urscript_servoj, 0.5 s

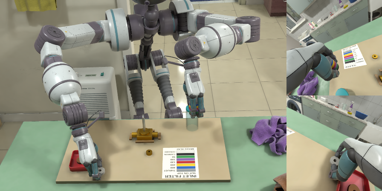R joints -26 135 40 73 112 -30 32, 968 -414 13, 4 23 -97, 99 -15 0, 17, tips 25 32 133, 26 85 135, 9 54 82. L joints 138 25 -87 86 66 -82 63, 895 0 176, 1 1 -100, -100 -3 -1, 29, tips 23 -34 153, 33 -82 154, 9 -84 154. Torso joints 273. Camera 2145 -396 1103, -83 13 -54, 20 98 -8
servoj([-0.4624, 2.3542, 0.6959, 1.2660, 1.9529, -0.5236, 0.5511]) # right
rq_move(218) # right
set_thumb([0.025, 0.032, 0.133]) # right
set_index([0.026, 0.085, 0.135]) # right
set_middle([0.009, 0.054, 0.082]) # right
servoj([2.4096, 0.4374, -1.5113, 1.4936, 1.1573, -1.4327, 1.1008]) # left
rq_move(193) # left
set_thumb([0.023, -0.034, 0.153]) # left
set_index([0.033, -0.082, 0.154]) # left
set_middle([0.009, -0.084, 0.154]) # left
set_torso([0.273])

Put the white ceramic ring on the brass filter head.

servoj([-0.4566, 2.3131, 0.7986, 1.2721, 2.0237, -0.6137, 0.3453]) # right
rq_move(221) # right
set_thumb([0.024, 0.033, 0.133]) # right
set_index([0.026, 0.082, 0.134]) # right
set_middle([0.009, 0.056, 0.079]) # right
servoj([2.4100, 0.4391, -1.5108, 1.4953, 1.1576, -1.4329, 1.1010]) # left
rq_move(224) # left
set_thumb([0.022, -0.048, 0.149]) # left
set_index([0.033, -0.077, 0.154]) # left
set_middle([0.010, -0.076, 0.151]) # left
